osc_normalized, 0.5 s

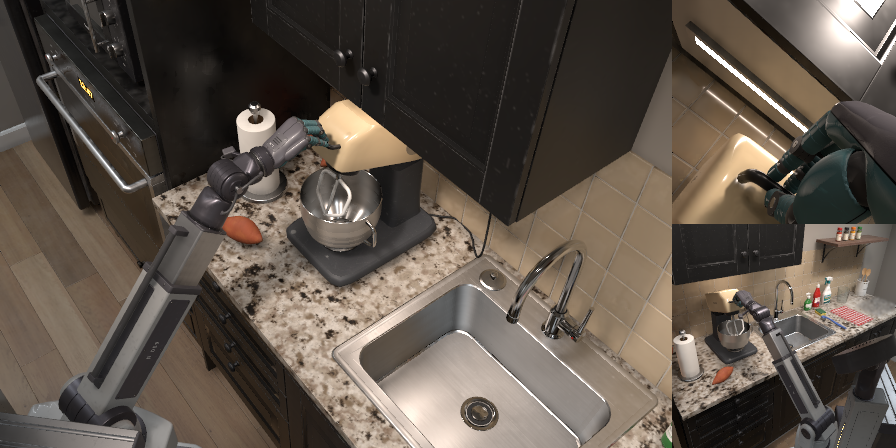R 548 -407 1301, 60 -60 -54, 38 -39 84, 4, tips 15 40 121, 22 59 122, 3 60 124, -12 59 118, -28 56 107. Camera -648 -612 2321, 68 9 -73, 14 -99 0

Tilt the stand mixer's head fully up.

[0.110, -0.106, 0.218, -0.060, -0.059, -0.011, 1.00, -0.030, -0.153, 0.110, 0.002, 0.073, 0.026, 0.000, 0.058, 0.034, -0.001, 0.010, 0.010, 0.000, 0.000, 0.000]
